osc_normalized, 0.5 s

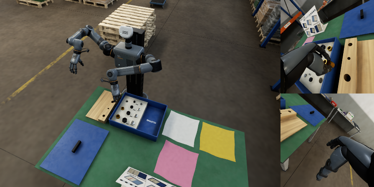R 429 -331 1059, 0 0 -100, 100 0 0, 96, tips 17 -13 122, 29 106 123, 6 107 125, -18 107 121. L 556 110 974, 1 0 -100, -73 -68 -1, 6, tips 16 -31 123, 25 -62 124, 6 -45 64, -14 -42 57. Base. Camera 1229 587 1985, -61 -23 -76, -38 92 3

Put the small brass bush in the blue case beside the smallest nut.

[0.000, 0.000, 0.000, 0.000, 0.000, 0.000, -1.00, 0.000, 0.000, 0.000, 0.000, 0.000, 0.000, 0.000, 0.000, 0.000, 0.000, 0.000, 0.000, -0.365, 0.367, -0.020, -0.001, 0.011, 0.143, 1.00, 0.014, -0.002, 0.002, 0.000, 0.000, 0.000, 0.000, 0.000, 0.000, -0.001, -0.007, -0.001, 0.000, 0.000, 0.000]
